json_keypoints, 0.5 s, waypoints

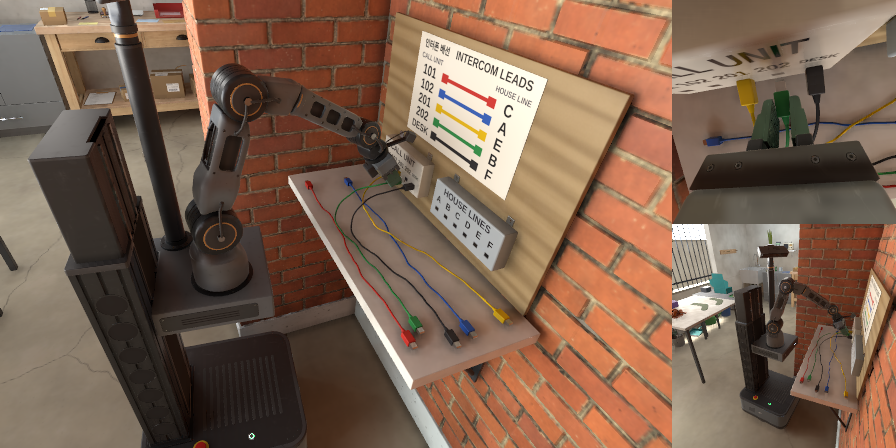R 558 109 113, 57 7 -82, 12 -99 0, 17. Base. Camera 116 -806 679, 24 77 -59, 96 -26 5
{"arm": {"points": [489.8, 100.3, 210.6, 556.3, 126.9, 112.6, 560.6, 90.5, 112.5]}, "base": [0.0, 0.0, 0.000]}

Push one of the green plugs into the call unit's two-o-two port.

{"arm": {"points": [505.9, 102.5, 211.5, 573.5, 120.8, 113.5, 575.8, 101.0, 113.4]}, "base": [-0.1, 0.0, 0.000]}
